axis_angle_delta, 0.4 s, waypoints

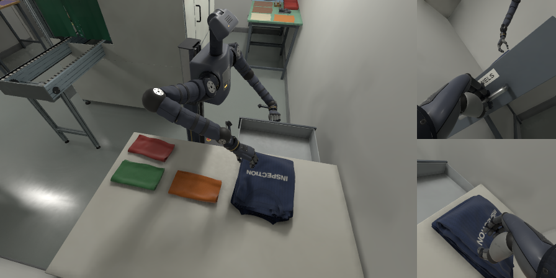R 377 -420 952, 8 2 -100, 96 26 9, 36, tips 15 22 124, 21 72 125, 4 72 125, -12 72 122, -28 75 109. L 451 131 718, 21 -80 -56, -13 54 -83, 0, tips 16 -38 124, 21 -50 124, 4 -49 125, -12 -54 121, -28 -54 109. Base. Camera 431 -1014 1767, -26 61 -75, 92 38 -1

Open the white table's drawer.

right position: 0.0 0.0 0.0; gripper: 3.5; thumb: 0.0 -0.1 0.0; index: 0.0 0.0 0.0; middle: 0.0 0.0 0.0; ring: 0.0 -0.1 0.0; little: 0.0 -0.1 0.0
left position: 0.1 0.8 0.2; rotation: -0.09 0.88 0.46 0.8; gripper: 0.0; thumb: 0.3 -2.9 -1.4; index: -0.1 0.8 -0.3; middle: 0.1 0.4 -0.2; ring: 0.1 0.7 -0.4; little: 0.1 0.5 -0.2
base: 0.0 0.0 0.0
